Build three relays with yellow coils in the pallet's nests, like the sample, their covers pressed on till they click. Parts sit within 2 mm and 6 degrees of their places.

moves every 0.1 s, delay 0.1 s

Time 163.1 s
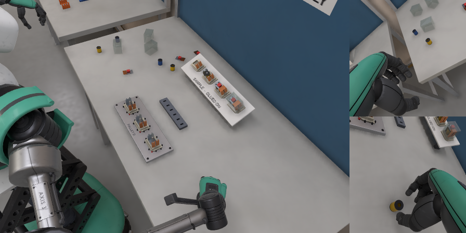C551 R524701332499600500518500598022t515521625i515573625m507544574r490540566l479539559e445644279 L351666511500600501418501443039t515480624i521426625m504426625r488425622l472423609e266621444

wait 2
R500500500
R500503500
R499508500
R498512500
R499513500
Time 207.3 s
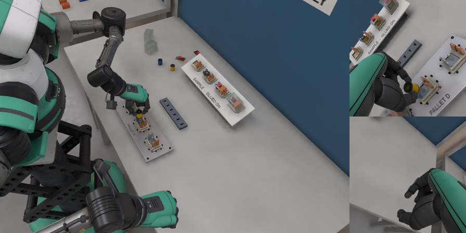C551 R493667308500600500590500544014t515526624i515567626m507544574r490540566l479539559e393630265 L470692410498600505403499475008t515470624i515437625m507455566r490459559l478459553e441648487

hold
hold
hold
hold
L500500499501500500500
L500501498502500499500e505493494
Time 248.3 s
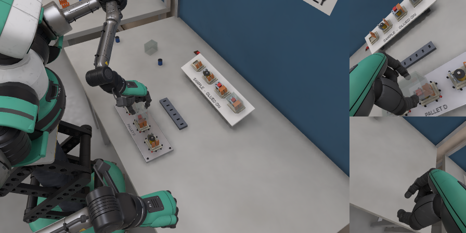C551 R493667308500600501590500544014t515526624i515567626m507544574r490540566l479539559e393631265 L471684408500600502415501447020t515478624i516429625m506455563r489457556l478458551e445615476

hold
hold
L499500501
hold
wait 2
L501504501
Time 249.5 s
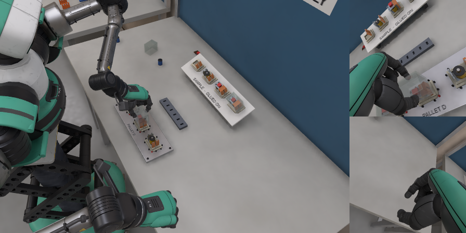C551 R493667308500600501590500544014t515526624i515567626m507544574r490540566l479539559e393631265 L471692408499600502415500447020t515478624i516429625m506455563r489457556l478458551e446619476

L499510500
hold
L499500500
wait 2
L500500500499501500500
L499500500e499498499
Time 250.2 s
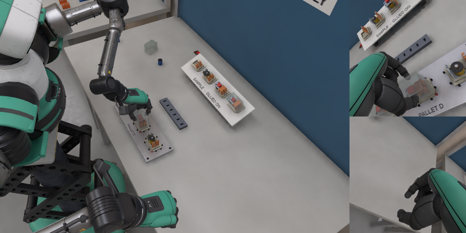C551 R493667308500600501590500544014t515526624i515567626m507544574r490540566l479539559e393631265 L471694408499600502415500447020t515478624i516429625m506455563r489457556l478458551e447620476

L499501500t504473491e499496499
L500502500e500498498
L500504500e501503497
L500507500e502506497
L500507500
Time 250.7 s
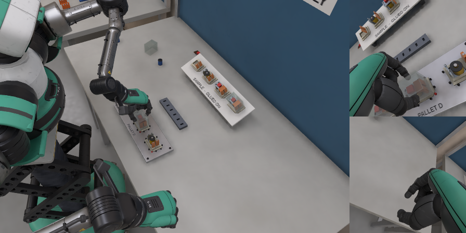C551 R492668308500600501590500544014t515526624i515567626m507544574r490540566l479539559e393631265 L471695408500600501415500448021t517478624i516430625m506455563r489457556l478458551e447620475

L500510500
L499512501t502471492i503527491
L499512501
L499510500
L499509500t502472492
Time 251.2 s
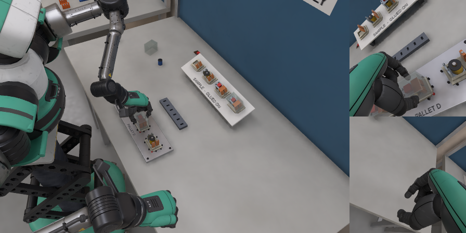C551 R492667308500600500590500544014t515526624i515567626m507544574r490540566l479539559e393631265 L471697408501600501415501448020t515478624i516430625m506455563r489457556l478458551e447621475

L500504500
L499499501
L500496501
L500493500
L500493500
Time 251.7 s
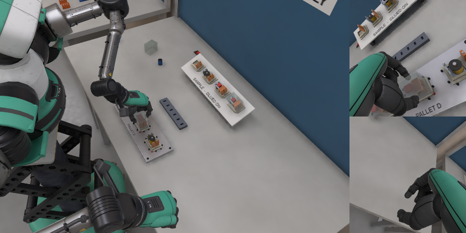C551 R493668308499600501590500544014t515526624i515567626m507544574r490540566l479539559e393631265 L471697408499600501415500448021t515478624i516430625m506455563r489457556l478458551e447621476

hold
hold
hold
L500502500
L500504500
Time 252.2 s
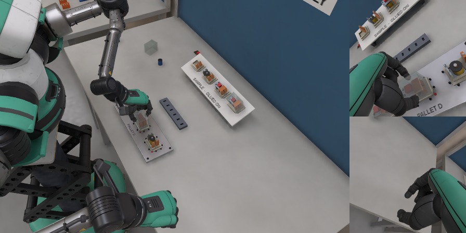C551 R493667308500600501590500544014t515526624i515567626m507544574r490540566l479539559e393631265 L471696408499600501415500448021t515478624i516430625m506455563r489457556l478458551e447621476

L499505499
L499503499t502478495i502521494
Lt500493499i500508499
Lt500501500i500499500
Lt500501500
Lt501502500i501499500
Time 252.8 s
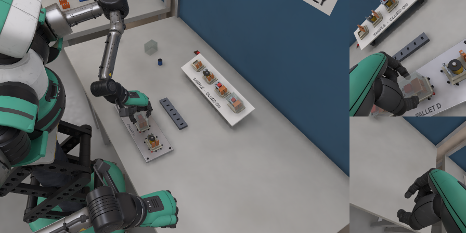C551 R493667308500600501590500544014t515526624i515567626m507544574r490540566l479539559e393631265 L471697408500600501415500448024t515480624i516427625m506455563r489457556l478458551e447621475

Lt500502500i500499500
Lt500506500i500495500m500500502r500501501l500501501
Lt500507500i499491500m500501506r500501502l501502504
Li499493500m500502507r500502506
Li499497500m500501507r500501504l501502505
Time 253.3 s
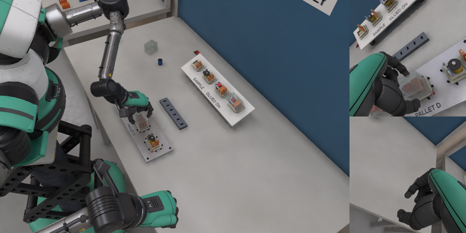C551 R493667308500600501590500544014t515526624i515567626m507544574r490540566l479539559e393631265 L471697408499600501415500448034t515487624i515419626m506457569r490459560l478460555e447621475

Lm500500506r500501507l500500503
Ll500500503
L500497500r501501503
L500484501r500500502e497490501
Re500499500 L501471505r500500501l501500501e493483508
